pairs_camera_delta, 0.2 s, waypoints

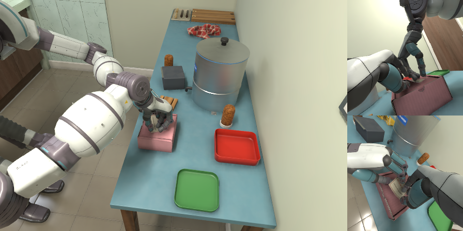R -72 43 932, -16 77 62, 86 -20 47, 14, tips 21 41 153, 30 76 155, 6 75 154. L -73 0 974, 58 81 2, -61 42 67, 15, tips 21 -41 153, 30 -76 155, 6 -76 155. Base. Camera 759, 4 -73 -68

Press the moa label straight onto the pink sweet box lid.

R: position x=+0 y=-5 z=-7 rotation rx=-0.2 ry=-0.1 rz=+0.0 grip=+1 thumb thumb_x=+0 thumb_y=+0 thumb_z=+0 index index_x=+0 index_y=+0 index_z=+0 | L: position x=+0 y=+0 z=+0 grip=+2 thumb thumb_x=+0 thumb_y=+1 thumb_z=+0 index index_x=-1 index_y=+0 index_z=+0 middle middle_x=+0 middle_y=-1 middle_z=+0 | base forward=+0 left=+0 turn_left=+0.0
